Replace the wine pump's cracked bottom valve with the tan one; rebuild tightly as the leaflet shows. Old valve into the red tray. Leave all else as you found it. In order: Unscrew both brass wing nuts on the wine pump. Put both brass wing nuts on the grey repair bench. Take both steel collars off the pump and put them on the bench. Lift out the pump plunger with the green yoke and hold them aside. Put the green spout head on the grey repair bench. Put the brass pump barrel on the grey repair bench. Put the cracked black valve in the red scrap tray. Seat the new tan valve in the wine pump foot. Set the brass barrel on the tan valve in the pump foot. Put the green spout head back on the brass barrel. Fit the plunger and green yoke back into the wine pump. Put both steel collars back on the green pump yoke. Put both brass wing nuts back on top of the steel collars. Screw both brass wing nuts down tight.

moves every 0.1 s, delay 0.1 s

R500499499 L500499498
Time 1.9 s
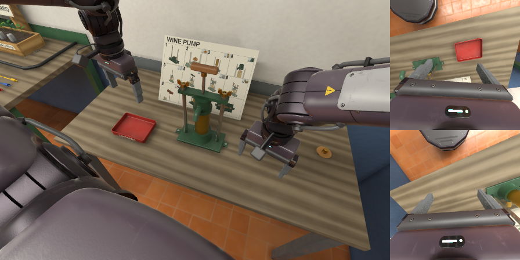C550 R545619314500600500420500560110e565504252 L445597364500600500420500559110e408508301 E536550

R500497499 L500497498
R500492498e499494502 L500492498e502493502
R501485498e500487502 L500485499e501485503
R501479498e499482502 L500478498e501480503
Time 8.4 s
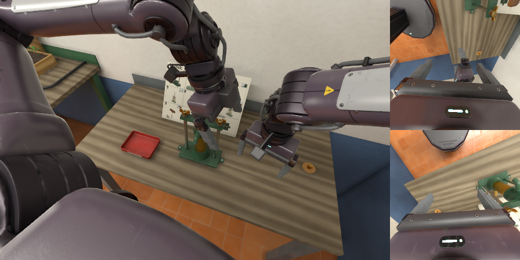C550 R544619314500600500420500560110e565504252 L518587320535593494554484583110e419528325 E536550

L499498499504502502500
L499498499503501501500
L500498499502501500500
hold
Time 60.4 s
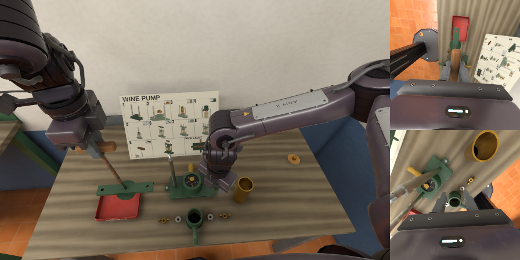C550 R513656313500600500576500435042e581553312 L445590307500600500492500600019e395503253 E490550

R461500521
R472503534
R483508539
R492522529500500501500
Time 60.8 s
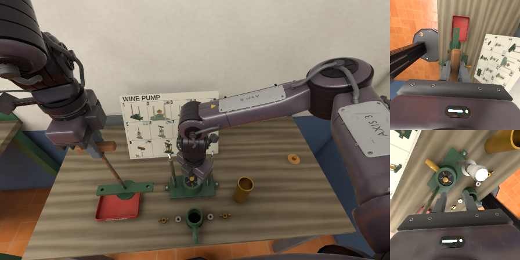C550 R498657325501600500576500435042e564555316 L445590307500600500492500600019e395503253 E490550

R497534514
R500530504
R501518500e493508499
R502508498
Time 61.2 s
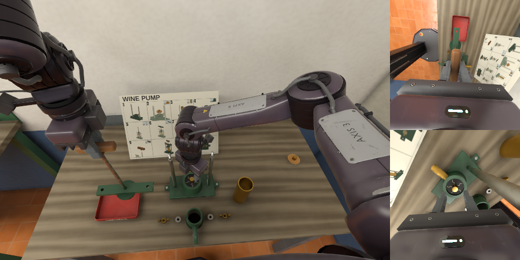C550 R496669331500600499576500435042e558561316 L445590307500600500492500600019e395503252 E490550

R501503498
hold
hold
hold
hold
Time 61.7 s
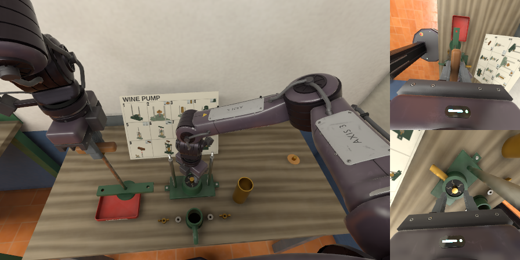C550 R496672331500600500576500435042e557563316 L445591307500600500492500600019e395503253 E490550

R501503499
R501508499
R501513499
R501516499
R501514499
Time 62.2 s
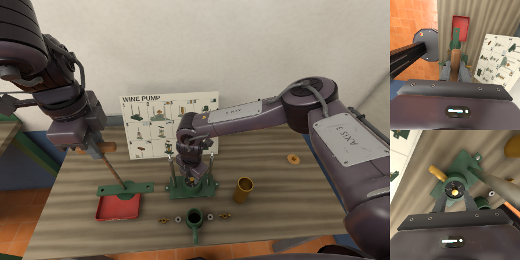C550 R496674331500600500576500435042e556565316 L445591307500600500492500600019e395503253 E490550

R501509499
R501504500
hold
hold
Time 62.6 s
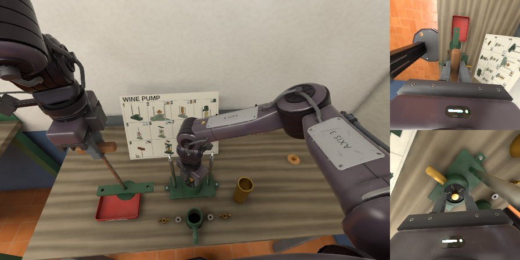C550 R496680331500600500576500435042e555568315 L445591307500600500492500600019e395503253 E490550

R501499498500500500472
hold
R501499499
hold
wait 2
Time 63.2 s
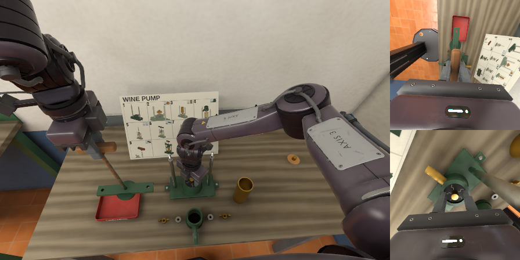C550 R496680331500600500576500435033e555568315 L445591307500600500492500600019e395503253 E490550

hold
hold
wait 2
R501492499500500500508 L498499491500499500500
R501483499 L493502482500498500500
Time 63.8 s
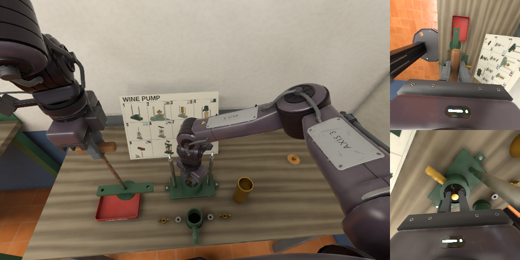C550 R496680331500600500576500435017e555568315 L445591307500600500492500600019e395503253 E490550

R500469499 L487505470500496500500
R500458499 L483507463500494500500e479511476
R501452498 L486506467499495500500e484510479
R502451498 L491503478499497501500e489507487
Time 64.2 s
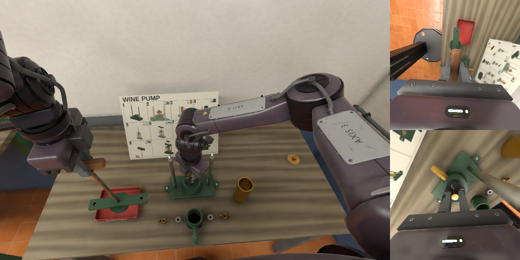C550 R496668331500600500576500435017e558561316 L439594296500600500486500599019e386508244 E490550

R502451500500500500500 L497500490e496504496
R501451500e504471499
R501451500e501461498 Le500499501
R501450499e498455495
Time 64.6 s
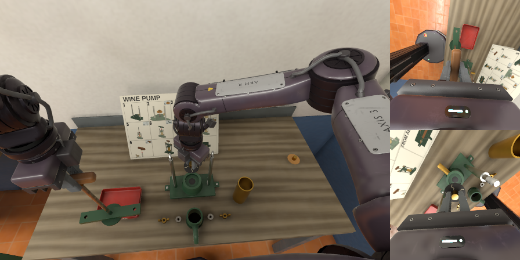C550 R496645331500600500576500435017e563548316 L437595290500600499484501599019e384510241 E490550

R499449497e498458493
R497452495500501500500e496460490
R490459493500505500500e489467491
R482469490500510500500e481476493 L502496499501500500500
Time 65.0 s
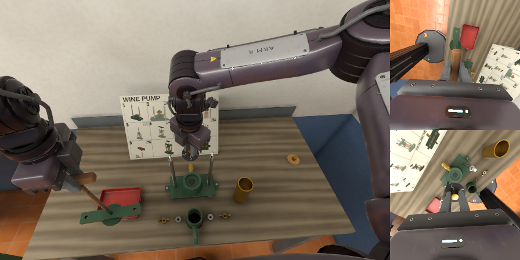C550 R495624330500600501575501434017e563529313 L437596290500600499484501599019e384510241 E490550

R475483487499513500500e475488497
R472493486500514500500e474499500
R478498488500511500500e479503501
R487500492500507501500
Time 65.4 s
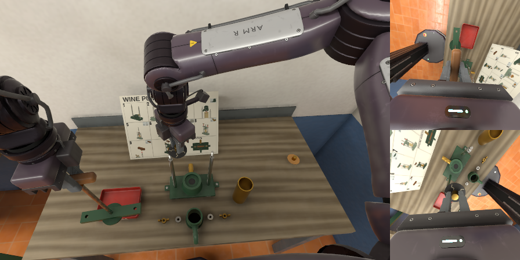C550 R486616326500600500564500423017e554523311 L437596290500600500484500599019e383510240 E490550

R495499495500504501500 L502497499
hold
hold
hold
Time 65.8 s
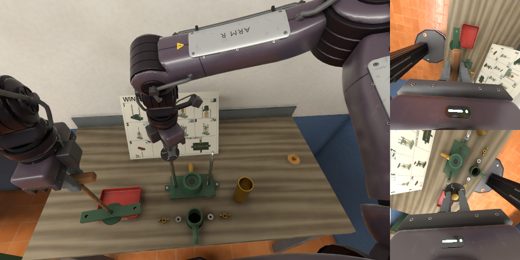C550 R481615323500600500556500417017e551523311 L437596290500600500484500599019e384510240 E490550

R501500499
hold
L502497499
R502500499 L503496499
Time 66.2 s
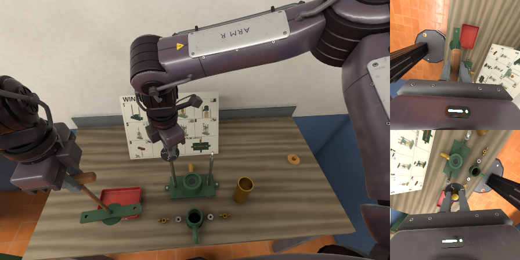C550 R481616323500600500556500417017e551523311 L437596290500600500484500599019e384510240 E490550

hold
hold
hold
B500501501
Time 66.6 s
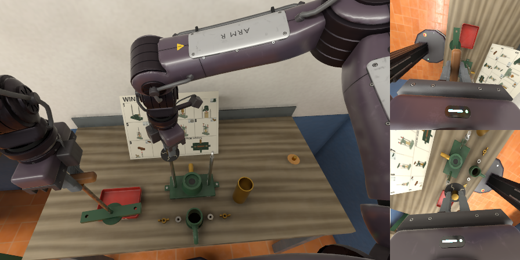C550 R481616323500600500556500417017e551524311 L437595290500600500484500599019e384510240 E490550

B502506511
R501499499 B505516527
B507526544
B508532555
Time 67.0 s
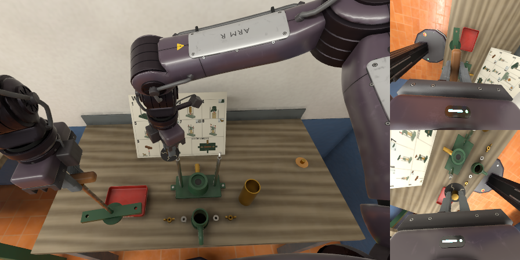C550 R480616324499600500556501417017e551524310 L436595291499600500484500599019e382510242 E489550

B508535559
B508533555
B507526544
B504516528
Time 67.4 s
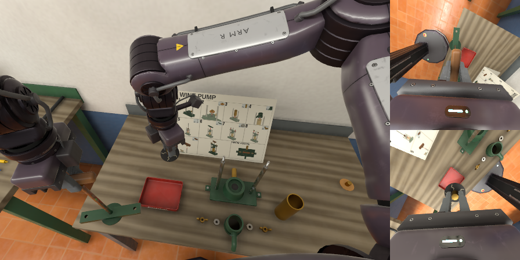C550 R481616323501600500556499417017e556523310 L437596290500600500484500599019e388510242 E490550

L510495500500500500500
hold
hold
hold
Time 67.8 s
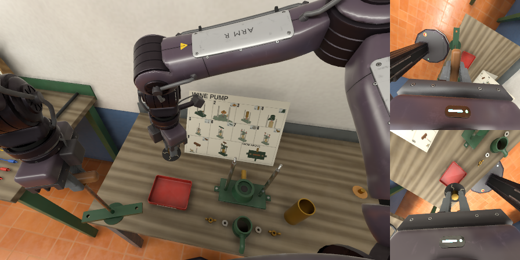C550 R482616324500600500556500417017e552523311 L438595291500600500484500599019e384509241 E490550

hold
hold
hold
hold
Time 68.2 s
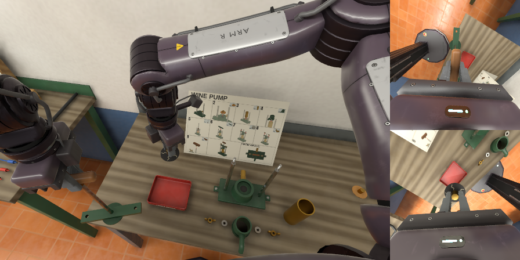C550 R481616324500600500556500417017e551524311 L437596291501600500483500599019e384510240 E490550

hold
hold
hold
hold
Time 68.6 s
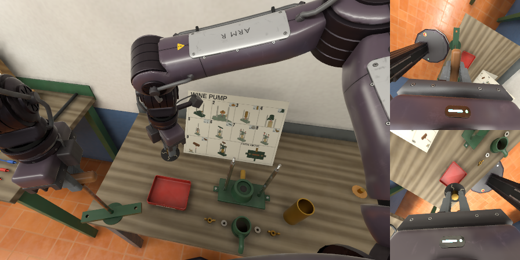C550 R481616324500600500556500417017e551524311 L437595291500600500483500599019e383510240 E490550

hold
hold
R496503496
R492509494
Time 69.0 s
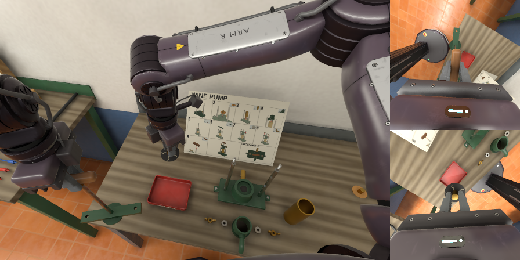C550 R480616323500600500556500417017e551524311 L437595291500600500483500599019e384510240 E490550

R492526494
R496543496
R499551498
R501552499e489530506
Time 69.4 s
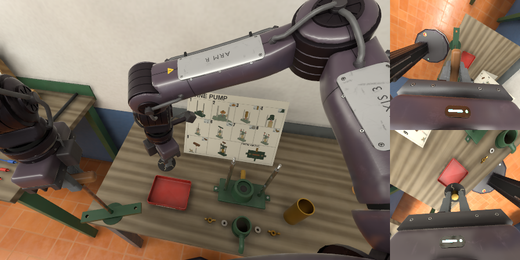C550 R477630322500600500556499417017e546530313 L437595291500600500483500599019e384510241 E490550

R502553499e488529504
R502553499e486530502
R501552498
R501552498
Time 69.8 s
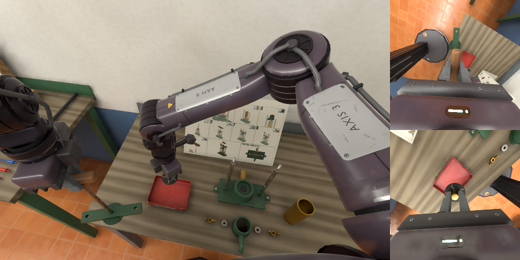C550 R477655322500600500556499417017e540543315 L437595291500600500483500599019e384510240 E490550

R501552499
R501548500
R502535499
R502521499
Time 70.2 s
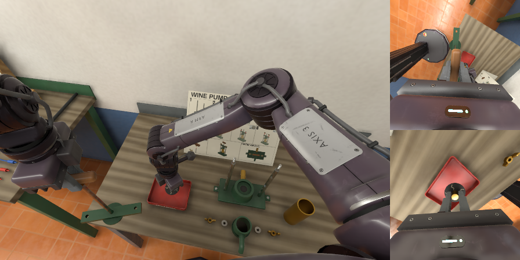C550 R477677322500600500556499417017e535559314 L437595291500600500483500599019e384510240 E490550

R501510499
R500503499
hold
L501497499
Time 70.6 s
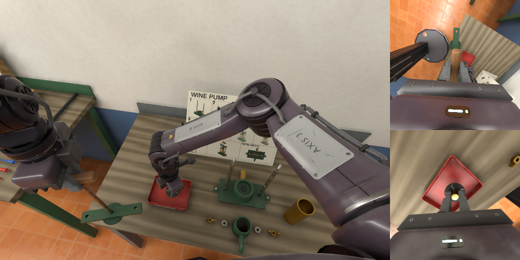C550 R477681322500600500556500417017e534564313 L437595291500600500483500599019e384510240 E490550

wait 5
R502498499
hold
hold
hold
R501504499
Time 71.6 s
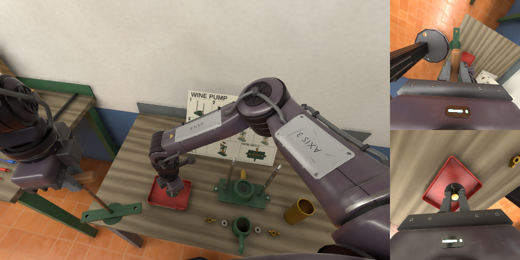C550 R477681322500600500556500417017e534563313 L437595291500600500483500599019e384510240 E490550

R501510499
R501516498
R501520499
R501517499
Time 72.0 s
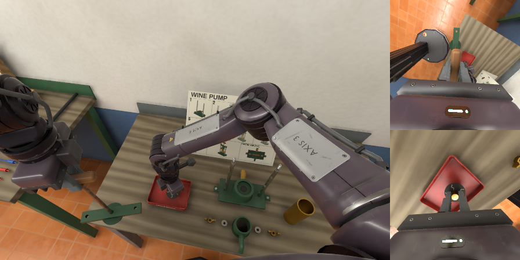C550 R477684322500600500556500417017e533567312 L437595291500600500483500599019e384510240 E490550

R501511499e498513496
R501505499e500509497
hold
hold
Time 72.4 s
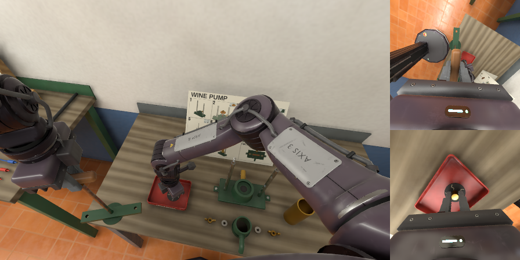C550 R477692322500600500556500417017e532572311 L437596291500600500483500599019e384510240 E490550

hold
R501499499500500500525
hold
hold
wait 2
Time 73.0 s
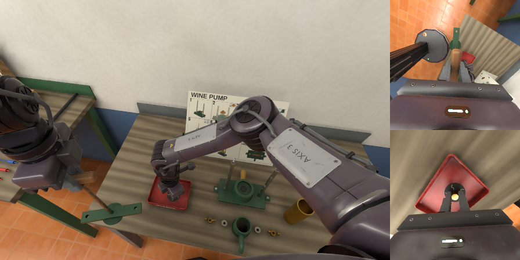C550 R477692322500600500556500417023e532572311 L437596291500600500483500599019e384510241 E490550

hold
R502495499
R502487499
R501475500
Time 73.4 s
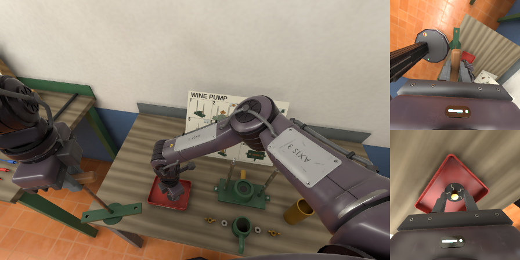C550 R477691322500600500556500417042e532572311 L437596291500600500483500599019e384510241 E490550

R501461499
R501451499
R501448499
R501447499e509467505
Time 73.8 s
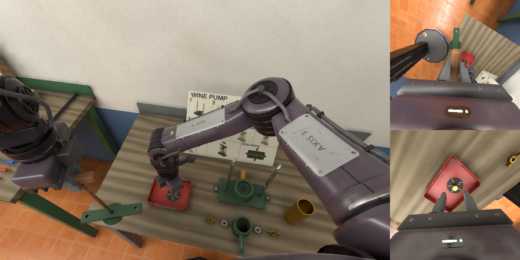C550 R477675322500600500556500417042e537562314 L437596291500600500483500599019e384510240 E490550

R501447499e508465503
R501447499
R501447499
R504448499
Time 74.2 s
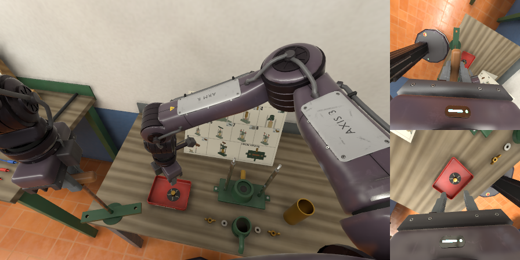C550 R477652322500600500556500417042e542547316 L437596291500600500483500599019e384510240 E490550

R508449500
R519456503500499500500
R534467506500498500500e531476495
R545479508500498500500e536474492
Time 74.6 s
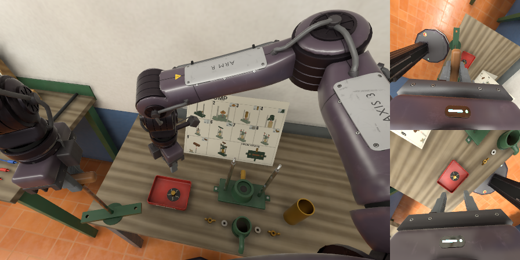C550 R481630323500600500557501418042e551535315 L437596291500600500483500599019e384510241 E490550

R551490509499498500500e539482491
R552497510499497500500e541492491
R552500510500497500500
R552500510500497500500
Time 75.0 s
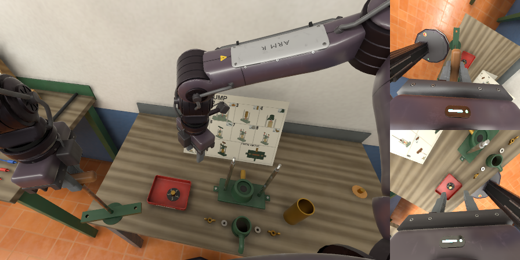C550 R499624326500600500559500419042e569527311 L437595291500600500483500599019e383510240 E490550

R553500510500498499500
R552499510500498499500
R552499510500497500500
R552500510500497500500
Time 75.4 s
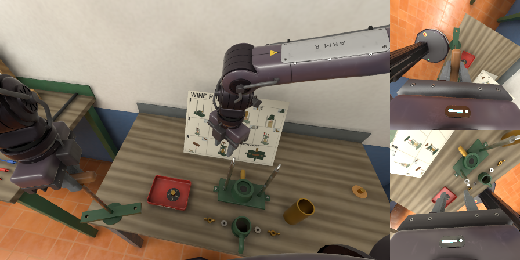C550 R524624332500600500563500422042e588528304 L437595291500600500483500599019e383510240 E490550

R552500510
R552500510500498499500
R552499510500497499500
R551499510501497500500e521505480
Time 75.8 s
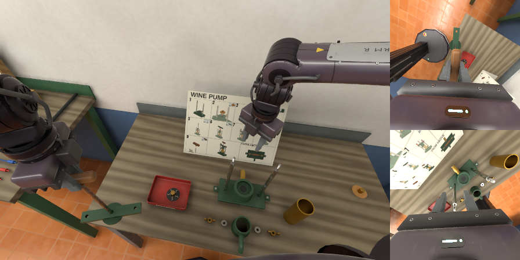C550 R547624337500600500566500425042e603531294 L437595291500600500483500599019e383510240 E490550

R551499510501498500500
R551502510500498499500
R550507509500497499500
R543517508
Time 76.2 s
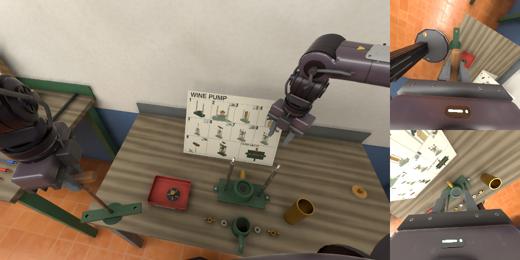C550 R570625342500600500569500427042e612535285 L437595291500600500483500599019e383510241 E490550

R532532506500499500500
R519544503e500521506
R507549501e499527508
R501551499e496526511
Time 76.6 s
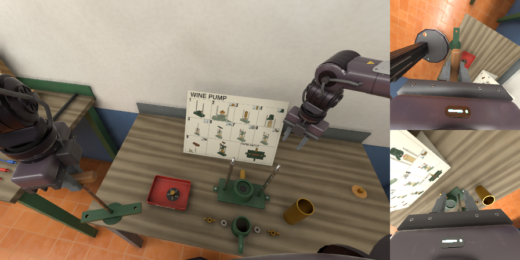C550 R584636345499600499570500429042e615542284 L437595291500600500483500599019e383510241 E490550

R499551498e493524513
R498550498501500500500e490522514
R498549499
R498540499
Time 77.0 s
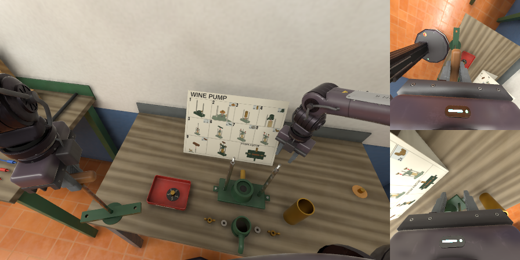C550 R585661345500600499571499429042e612552288 L437595291500600500483500599019e383510240 E490550

R499528498
R499515498
R499505498
hold
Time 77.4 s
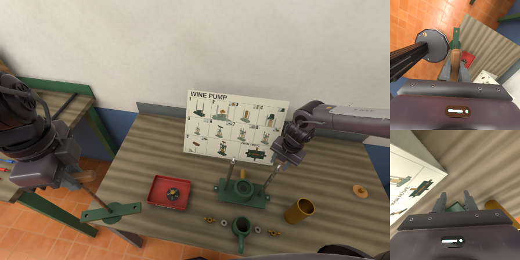C550 R585674345500600499571500429042e609557292 L437594291500600500483500599019e383510240 E490550

hold
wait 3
R499499499
hold
R499499499
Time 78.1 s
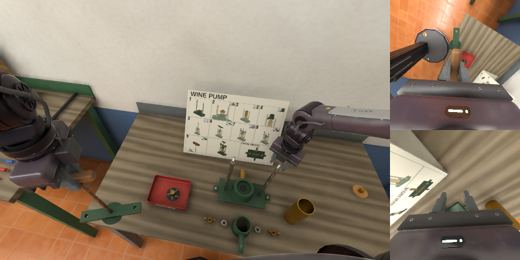C550 R585675345500600500571500429042e609557292 L437594291500600500483500599019e383510240 E490550

hold
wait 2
B499493495
B496480485
B493466476
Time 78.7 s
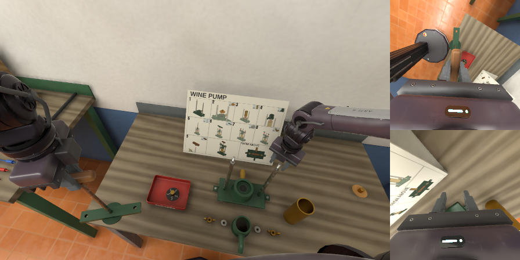C550 R585674345500600500571500429042e610557292 L437595291500600500483500599019e384510240 E490550

B490457469
B489451464
B489450463
B490454467
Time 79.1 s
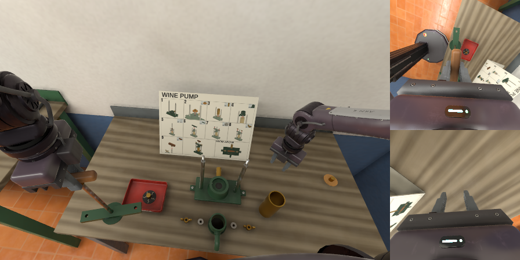C550 R585675345500600500570500429042e609557292 L437594290500600500484500599019e384509240 E490550

B492463473
B494474480
B497488490
hold
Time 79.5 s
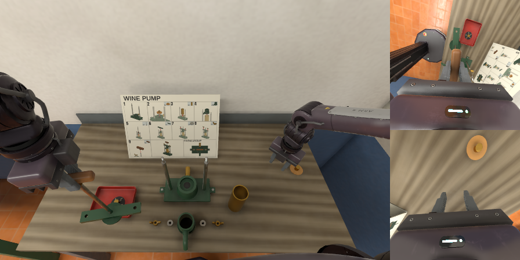C550 R583675345499600500571500429042e606557292 L436594291500600500483500599019e380510239 E490550

hold
hold
hold
hold
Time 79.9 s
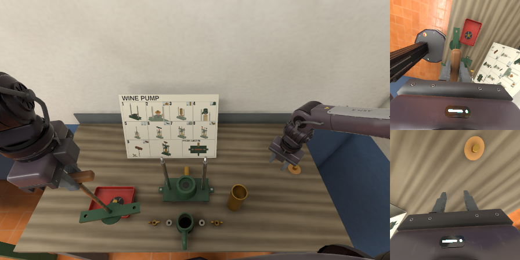C550 R584674345500600500571500429042e610557292 L437595291500600500483500599019e384510240 E490550

hold
hold
hold
R507498501
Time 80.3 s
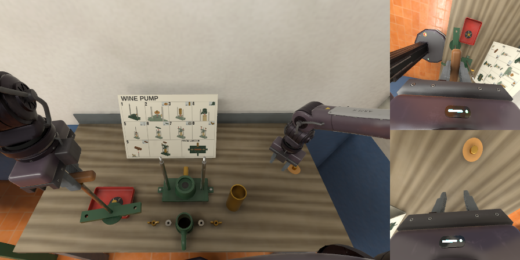C550 R584675345500600500571500429042e608557292 L437594291500600500483500599019e382510240 E490550

R519499503
R534500506
R546501510e501507498
R549506510
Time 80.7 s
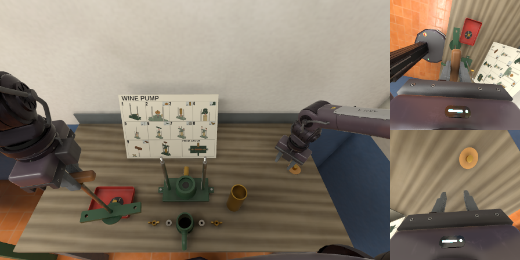C550 R593675347500600500571500429042e610557291 L437594291500600500483500599019e383510240 E490550

R544513509
R527516506501499499500
R511515502
R503509499
